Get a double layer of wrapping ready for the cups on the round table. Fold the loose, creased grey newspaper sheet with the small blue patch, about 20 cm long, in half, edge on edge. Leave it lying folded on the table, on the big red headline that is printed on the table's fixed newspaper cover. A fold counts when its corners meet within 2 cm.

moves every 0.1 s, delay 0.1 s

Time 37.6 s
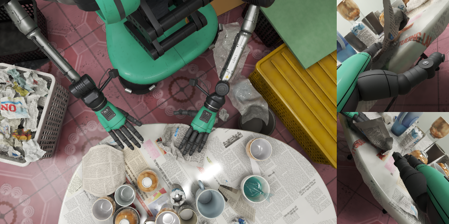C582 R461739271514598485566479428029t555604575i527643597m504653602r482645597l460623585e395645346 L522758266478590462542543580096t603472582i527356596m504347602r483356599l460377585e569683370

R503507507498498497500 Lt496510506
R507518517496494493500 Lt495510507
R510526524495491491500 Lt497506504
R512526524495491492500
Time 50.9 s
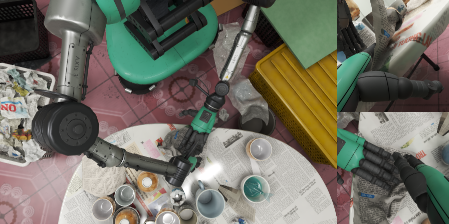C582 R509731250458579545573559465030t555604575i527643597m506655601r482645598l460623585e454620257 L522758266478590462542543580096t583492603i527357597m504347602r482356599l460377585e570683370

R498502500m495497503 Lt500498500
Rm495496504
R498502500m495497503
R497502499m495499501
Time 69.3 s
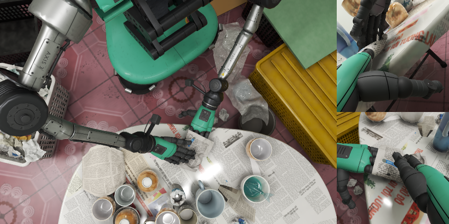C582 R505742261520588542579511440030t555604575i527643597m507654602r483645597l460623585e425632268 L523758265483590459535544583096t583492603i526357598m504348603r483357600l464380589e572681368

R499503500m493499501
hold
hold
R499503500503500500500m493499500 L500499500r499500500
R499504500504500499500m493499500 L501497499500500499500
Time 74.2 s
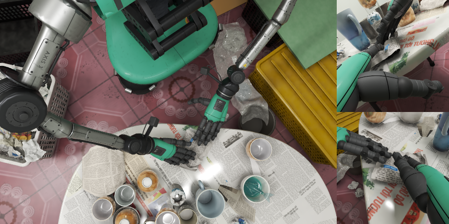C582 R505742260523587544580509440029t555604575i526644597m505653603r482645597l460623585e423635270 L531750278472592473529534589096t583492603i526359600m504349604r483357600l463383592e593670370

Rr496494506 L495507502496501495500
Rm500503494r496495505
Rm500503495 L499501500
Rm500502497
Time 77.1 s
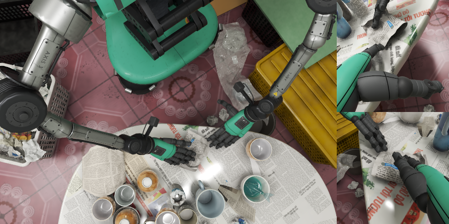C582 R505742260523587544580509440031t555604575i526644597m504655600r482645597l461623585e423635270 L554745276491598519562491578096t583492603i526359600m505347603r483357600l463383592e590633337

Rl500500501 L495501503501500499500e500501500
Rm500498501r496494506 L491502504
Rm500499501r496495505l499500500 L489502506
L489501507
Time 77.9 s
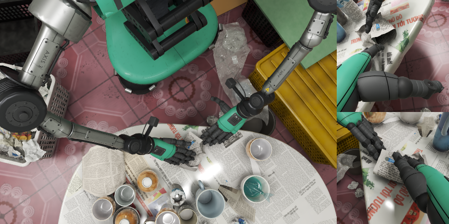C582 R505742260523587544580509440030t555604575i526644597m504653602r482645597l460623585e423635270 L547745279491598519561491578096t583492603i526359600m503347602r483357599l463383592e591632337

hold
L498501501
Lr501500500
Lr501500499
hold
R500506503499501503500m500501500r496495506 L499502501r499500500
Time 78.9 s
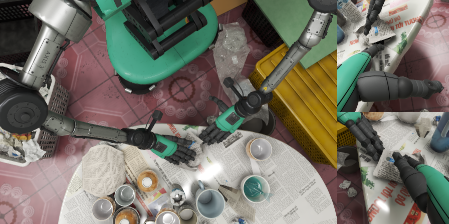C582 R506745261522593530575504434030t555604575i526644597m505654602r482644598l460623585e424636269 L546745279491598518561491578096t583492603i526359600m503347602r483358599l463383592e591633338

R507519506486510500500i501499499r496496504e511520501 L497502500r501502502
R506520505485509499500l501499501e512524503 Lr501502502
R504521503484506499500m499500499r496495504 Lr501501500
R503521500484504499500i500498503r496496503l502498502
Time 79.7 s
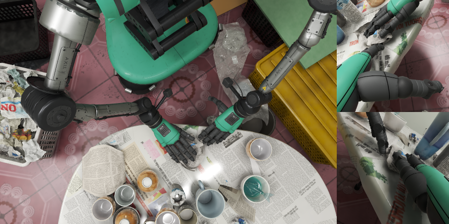C582 R511756259531593479561463430030t555604574i526644596m504654601r481643598l460624583e434654272 L546745279491598518561492579096t583492603i526359600m503347602r483357600l463383592e591633338

R500515497491501501500m499499501l502497504
R499513499494500502500i501498503m500499501r499498502
R499510500498500502500t501498502i502498502r500499502
R499508501t501498503l501497504 Lr500501501
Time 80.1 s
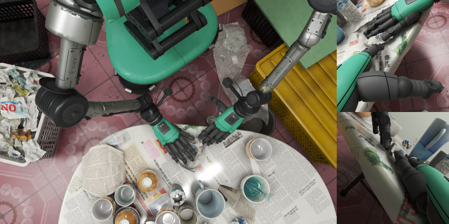C582 R511759258532588465559453435029t555605572i526645596m504654601r480643599l460624584e437658274 L546745279491598518561491579096t583492603i526359600m503347602r482358600l463383592e591633338

Rt501498504m500499501r501500501l501496504
Ri501499500
Rt500498504 Lr500501502
Ri501499499m499500501r502499501
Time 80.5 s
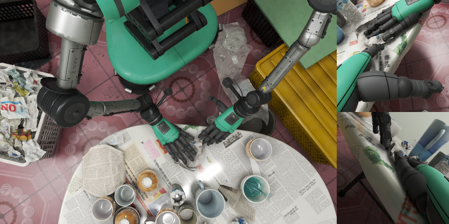C582 R511759257532588465559452435029t556604574i527643597m505653601r480645598l461622585e437658274 L546745279491598518561492579096t583492603i526359600m503347602r483357600l463383592e591633338

Ri501499499l500498503 Lr501501501
Rt502497503i501499499m499499502 Lr500498498
Ri501500498r502499501
Rt501498502i501501496r502499501l500498502 Lr500498498
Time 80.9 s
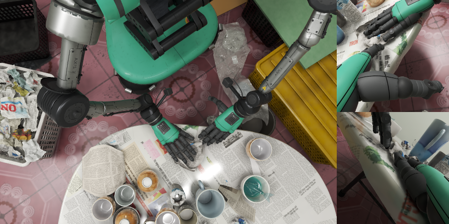C582 R511759257532588465559452435030t555604575i527643597m505654601r481644598l461622586e437658274 L546746279491598518561491579096t583492603i526359600m503347602r483356599l463383592e591633338

Ri501502495 Lr500498498
Rt501499502i501503494r502500501
Rt500499502i500500499m499497503 Lr500498498
Rt501499502i499498503l500499501 L499499501
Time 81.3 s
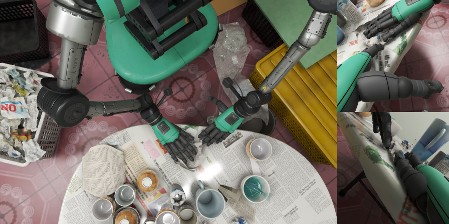C582 R511759258532588465559453435031t555604575i528646592m505654601r481647596l460622586e437658274 L546745279491598518561491579096t583492603i526359600m503347602r483354597l463383592e591633338

Rt501498502i499498504m499497503r503499502 L500494502r499498498e503495500
Rt502498501i499498504 L504489503r499500500e508491503
Rr503498502 L510486504e513489506
Rt504498501i500499501m498498502l500499501 L515485503r500499498e515490509
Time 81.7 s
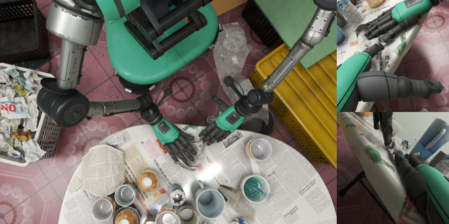C582 R511760257532588465559453435030t556603575i527644596m505653602r482647596l460622586e437659274 L547742280491598519562490578096t583492603i526359600m504349604r482354596l463383592e594630339

Rt499500501 L519488504r500499498e517495512
Rt500499501i500500501r502498501 L517492502r500498498
Rt502498501r501499500l499500500 L509497502
Rt503498501r501499499 Lr500498498
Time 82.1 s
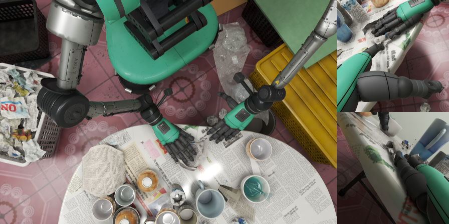C582 R511760257532588465559453435030t554604575i527644596m505653602r483646597l460622586e437658274 L553738282491598519562490578096t583492603i526359600m504349604r482353595l463383592e599628343

Rt501499501r501500498 L500500500r500501501
Rt502499501r501501497l501500500
Rt501499501r500502496 Lr500498498
Rr500503494 L500502498500501500500r500498498
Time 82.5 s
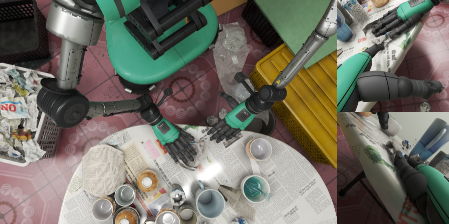C582 R511760257532588466559453435030t555604575i527644596m504653602r483646597l460622585e437658274 L553738282491598520562490578096t583492603i526359600m504349604r482355598l463383592e599628343

Rt502499501i500499500r500503493 L499508492498505498500
Rt502499501i500499500m498498502r500504492 L498514486497508497500r500498498e491524499
Rt503499501i500499500r499501497l501500500 L495515486498507498500r500500499e490526499
R499505501i500499499r499498503 L494512490e491520499
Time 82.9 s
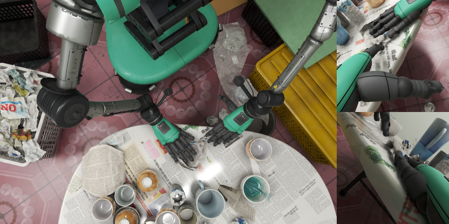C582 R511760258532588466559453434030t556604574i526644597m504654601r483649590l460623585e437658274 L553742277495598518568490573096t583492603i526359600m504349604r482354596l463383592e596636342

Rt502499501i500499499m499498503r500495508 L492507496r500498497e494509498
Ri501499498r500496506 L492503500r500498498e497503500
Rt503498501i501500496 L491501503e499500500
Rt504498501i501501495 L490500503r500498498e499499500
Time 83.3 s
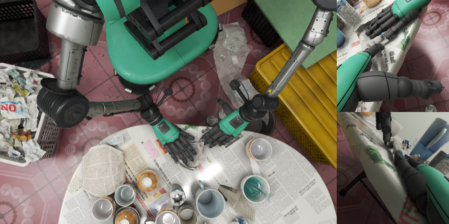C582 R511760258532589466559453434030t556604574i527644595m504654601r482646596l460623585e437658274 L549744277496598517568490573096t583492603i526359600m504349604r482354596l463383592e594638342

Rt502498501i500501497 L490501503e499500499
Ri500500501r500499502 L492502503e499501500
Rt503498502i500499503m500497504 L494504502r500499498e499504501
Rt501498502i500499504m500496504 L495506502500500500500e499507502
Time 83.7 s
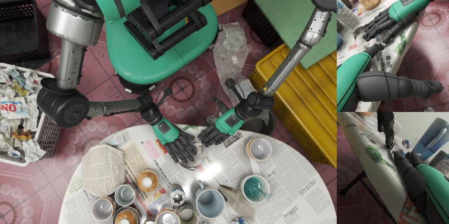C582 R511760258532589466559454434031t557604573i527645593m504654601r482646597l460623584e437658274 L547744278496598517568490573096t583492603i526359600m502350605r482354596l463383592e594638341

Rt500499502i500498504r500498502l501499501 L496507503e499508503
Ri500498504 L497507503r500498498e499507502
Rl500499501 Le498505500
hold
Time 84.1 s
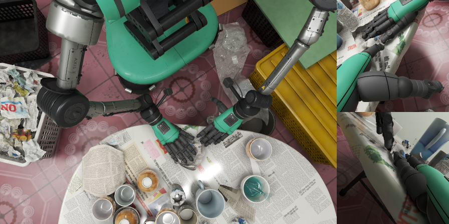C582 R511760258532588466559453434030t556604574i527645596m504653602r482645597l460623585e437659274 L546746278495599515567492574096t583492603i526359600m502347602r483354596l463383592e594641343

Rt500498502
Rm501497503
Ri500497503 Lr500501501
Rt502498501l501500501
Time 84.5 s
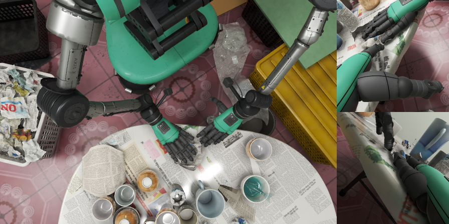C582 R511760258532588466559453434030t556603575i527644596m504653602r482645598l460623585e437659274 L545746278494599515567492574096t583492603i526359600m502347602r482353596l463383592e594641343

Rt503498501e495504505 Lr500501501
Rt504498501e488507512 Lr500502502
Rt499500502m501498503e484510517 Lr500502502
Rt504498501e484510518 Lr500502502
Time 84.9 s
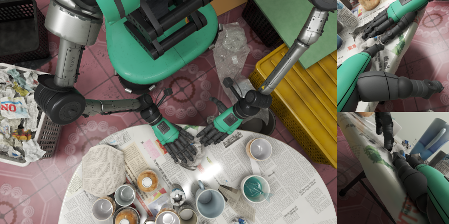C582 R511760258532588466559453434030t556603574i527644596m504653602r483645598l460623585e432660278 L545746278494599515567492574096t583492603i526359600m502346601r483356598l463383592e594641343

Rt502499501i500497503e485510519
Rt499500501l501499501e486510520 Lr500501501
Re488510521
Rm501498502e489511521
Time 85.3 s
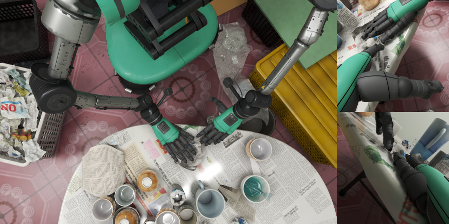C582 R511760258532588466559453434030t556604575i527644596m504653602r482645598l460623585e426664286 L545746278494599515567492574096t583492603i526359600m502346601r483357599l463383592e594641343

Ri500497504l501499501e490511522
Re491512524
Re492512525
Rr500499501e494512527
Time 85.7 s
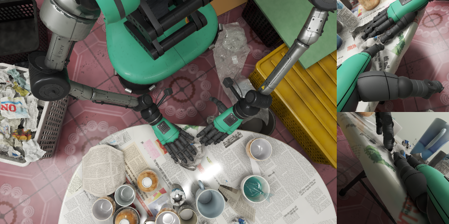C582 R511760258532588466559453434030t555604574i527644597m504653602r482645597l460623585e422668295 L545746278494599515567492574096t583492603i526359600m502346601r483357599l463383592e594641343

Re495512528
Re497513530
R500506502e499514531
Re501513533
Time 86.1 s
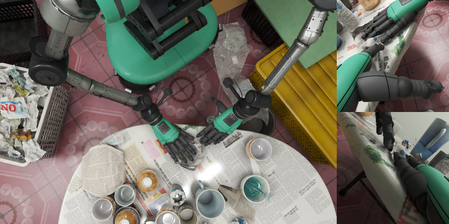C582 R511760258532588466559453435030t555604575i527644597m504653602r482645597l460623585e420673307 L545746278494599515567492574096t583492603i526359600m502346601r483357599l463383592e594641343

Re504513535
Re507514536
Ri501496504e510514536
Re513513536
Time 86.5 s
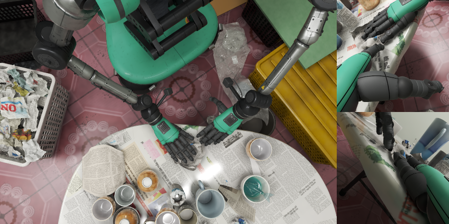C582 R511759258532588466559453434030t555604575i526644597m504653602r482645597l460623585e421678320 L545746278494599515567492574096t583492603i526359600m502346601r483357599l463383592e594641343

Re516511534
Rl500499501e517510531
Re517509526
R499506501e515507522
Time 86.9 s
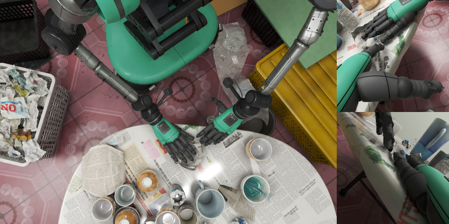C582 R511759258532588466559453434029t555604575i527643597m504653602r482645597l460623585e426681331 L545746278494599515567492574096t583492603i526359600m502346601r483357599l463383592e594641343

Re514506517
R500500502503499503500
R500491503504499504500t501500500
R498480504507497506500e538505550
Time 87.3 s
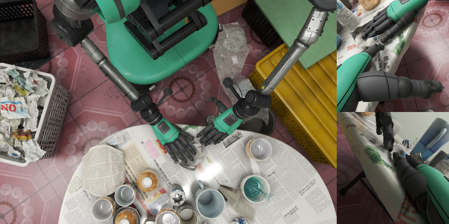C582 R510758258530590468561456434029t555604575i527642598m505652603r482644598l460622586e432683341 L545746278494599515567492574096t583492603i526359600m503346601r483357599l463383592e594641343

R493469504510495508500i501498502m500499500l500501500e534501543
R484464506513494510500i500501498m499501498r500501499l500501499e512496524
R477464509514493511500i500503497m499502498e482492504 Lr500501501
R473468511514493511500e461488489 Lr501501501
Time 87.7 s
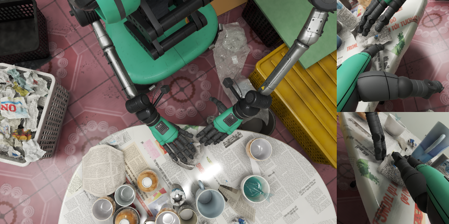C582 R505745261520597485570475433028t556604575i527641599m504652602r482645598l460623585e436682353 L545746278495599516568492573096t583492603i526359600m504346601r483357600l463383592e594641343

R471472514514492511500i500502498e451484478 Lr501501502
R472477514513492511500e454482476 Lr501502502
R472483513512492510500 Lr501502502
R480489510509495507500 Lr501500500
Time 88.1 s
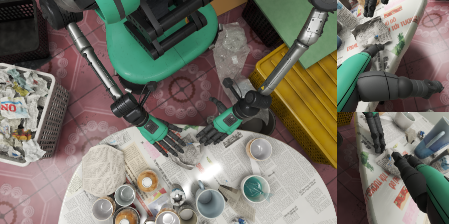C582 R492736267505600503579497438030t556604575i527643597m504653602r482645597l460623585e420675345 L545746278495599516568492573096t583492603i526359600m504346601r483358600l463383592e594641343

R490495505505497504500t499500500 Lr500501500
Lr499500500
R501500500 Lr499500499
hold
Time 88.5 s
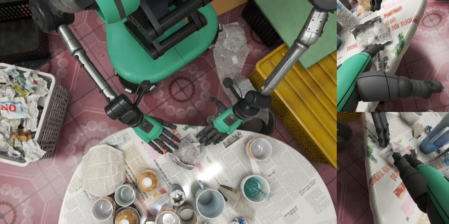C582 R489734268501600507580503440030t555604575i527643597m504653602r482645597l460623585e417674343 L545746278495599516568492573096t583492603i526359600m504346601r483357599l463383592e594641343

Lr499500500
Lr500502502
R507502499501500495500 Lr500501502
R518505497503499488500 Lr501501502
R527507496504499483500 Lr501502502
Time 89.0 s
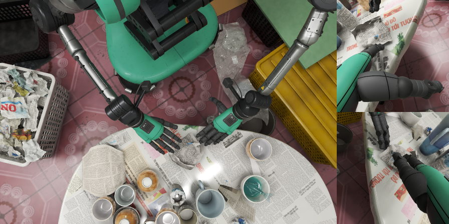C582 R493735268509599509581498441030t555604575i527643597m504653602r482645597l460623585e418675342 L545746278495599516568492573096t583492603i526359600m504346601r482357600l463383592e594641343

R532508495505500481500
R533508496505501481500 Lr501502502
R534508496505501481500
R533508496505502482500e521513493
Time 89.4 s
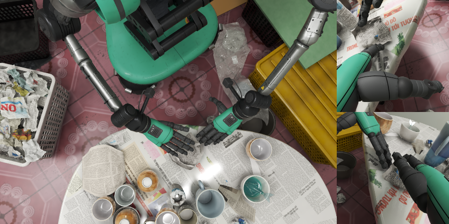C582 R507738267534593516578482440030t555604575i527643597m504653602r482645597l460623585e423679337 L545746278495599516568492573096t583492603i526359600m504346601r483357600l463383592e594641343

R532509496505503482500e525514495
R529511496505503483500e526514497 Lr500501501
R524513495503503485500
R516516495499502490500
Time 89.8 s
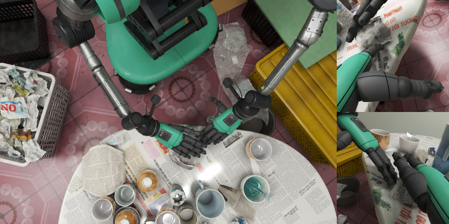C582 R520742265554581521570469436030t555604575i527643597m504653602r482645597l460623585e433684335 L545746278495599516568492573096t583492603i526359600m504346601r483357600l463383592e594641343

R507518495495502494500e515506498 Lr499500501
R499518492492501499500e506502494
R495517487489501503500e502501493
R492515483486501507500 Lr499498498
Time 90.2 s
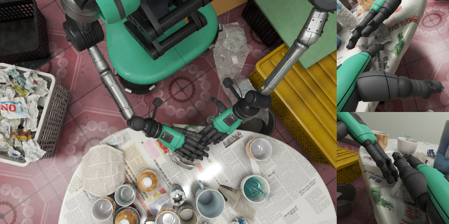C582 R521749262558581512568461438030t555604575i527643597m504653602r482645597l460623585e437686333 L545746278495599516568492573096t583492603i526359600m504346601r482357600l463383592e594641343

R491515481484501508500 Lr500498498
R490513481484501509500
R491513482484501510500e504501497 Lr501498498
R491512484485501510500e499499494 Lr500498498
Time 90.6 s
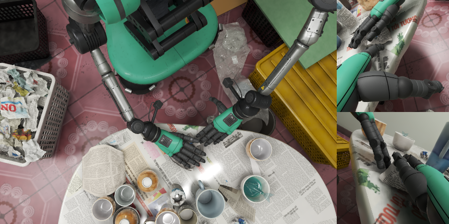C582 R517755253548587492572456447030t555604575i527643597m504653602r482645597l461623585e439687332 L545746278495599516568492573096t583492603i526359600m504345600r482355597l463383592e594641343

R492511486486500509500e499500495 Lr500498498
R493512490489500507500e503501497 Lr500498498
R496513494493500505500t497501501e505502498 Lr500499499
R497512497497501503500e504501498
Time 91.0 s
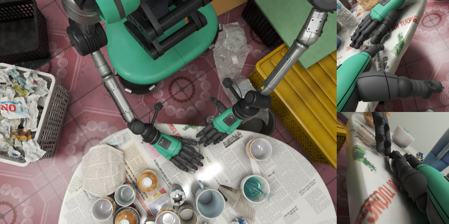C582 R514759248540589478576454455030t558604573i528645595m504653602r482645597l460623585e440687331 L545746278495599516568492573096t583492603i526359600m503345600r483353595l463383592e594641343

R498510499499501502500t496500502i499499502 Lr500501501
Rt496500503i498498503 Lm502505506r499500500
Ri498497504 Lm502505505r500500501
Rt495500504r500499501 Lm501504505r500501501
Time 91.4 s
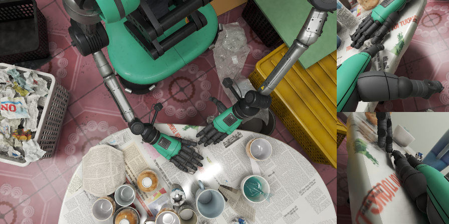C582 R514759248540588476576453455030t557604572i526645595m504653602r482646597l460623585e440687331 L545746278495599516567492573096t583492603i526359600m503345600r482353595l463383592e594641343

Rt496499504i499497504
R499506500t497499504i500497504l500499501 Lm501504505r500502502
Lr500502502
Rt496500503i500497503r500499501 Lm502504504r500502502
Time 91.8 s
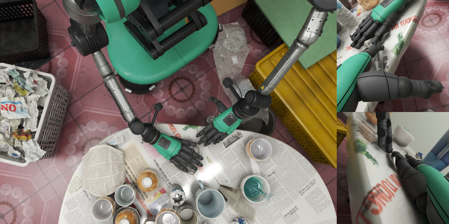C582 R514759248540588476576453455030t557604574i526644597m504653602r482645597l460623585e440687331 L545746278495599516567492573096t583492603i526359600m503345600r482356598l463383592e594641343

Rt495500503 Lm502505505r500502502
Rl499500501
Ri501498501r500499501 Lm501504504r501503503
Rt497499503 Lm501503504r501503503
Rt496499503l499500500
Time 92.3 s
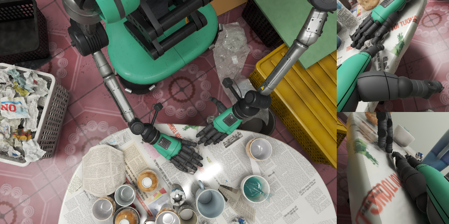C582 R514759248540588476576453455029t556604575i526642598m504653602r482645597l460623585e440687331 L545746278495599516567492573096t583492603i526359600m504346600r483357599l463383592e594641343

Rt496500503i501499501l500501499 L501501501r501502502
Ri501499502 L501496502m501505505r500502502
R499506501 L502490503m501505506r500502502
R499500501t497500502i501500501 L504485504501499499500m501503503r499502502
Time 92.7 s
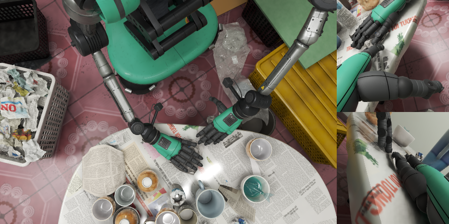C582 R514759248540589476576454455029t555604575i526643597m504653602r482645597l460624584e440687331 L545745279495599516568491573096t583492603i526359600m504348604r483359601l463383592e595639343

R498493501502500503500t498499502 L508483506501496499500r499499500
R496481503504501505500l500499500 L513482509500493500500m500499499r500499499
R494470506507502506500l500500499 L518482512500491500500r500498498
R488463510509502508500t500501499i501500499r500501500l500499500e469485504 L519485512500492500500
